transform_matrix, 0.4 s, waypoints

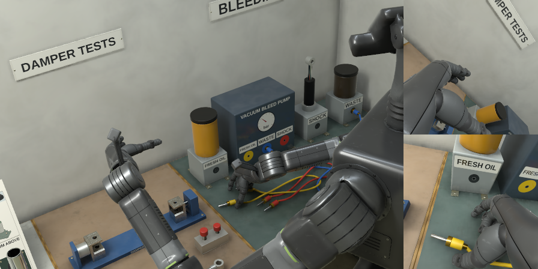R 533 -171 14, 26 32 -91, 78 -63 0, 51, tips 18 2 125, 15 93 126, 7 44 74, -10 41 66, -21 39 60. L 588 142 387, 14 -97 -17, -96 -18 21, 96, tips 15 12 123, 21 -106 124, 4 -106 125, -13 -107 122, -28 -104 102. Base. Camera -274 889 1124, 55 -63 -54, -79 -61 -8
right matrix: 0.573 0.777 0.260 0.533 0.709 -0.629 0.319 -0.171 0.411 0.001 -0.912 0.014; gripper: 0.051; thumb: 0.018 0.002 0.125; index: 0.015 0.093 0.126; middle: 0.007 0.044 0.074; ring: -0.010 0.041 0.066; little: -0.021 0.039 0.060
left matrix: 0.233 -0.962 0.141 0.588 -0.137 -0.176 -0.975 0.142 0.963 0.208 -0.173 0.387; gripper: 0.096; thumb: 0.015 0.012 0.123; index: 0.021 -0.106 0.124; middle: 0.004 -0.106 0.125; ring: -0.013 -0.107 0.122; little: -0.028 -0.104 0.102
base: 0.000 0.000 0.000

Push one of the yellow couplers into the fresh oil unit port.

right matrix: 0.575 0.778 0.253 0.534 0.710 -0.628 0.318 -0.172 0.406 -0.004 -0.914 0.012; gripper: 0.034; thumb: 0.015 0.013 0.124; index: 0.015 0.083 0.127; middle: 0.007 0.044 0.071; ring: -0.010 0.041 0.063; little: -0.021 0.039 0.057
left matrix: 0.233 -0.962 0.141 0.589 -0.138 -0.176 -0.975 0.142 0.963 0.208 -0.174 0.387
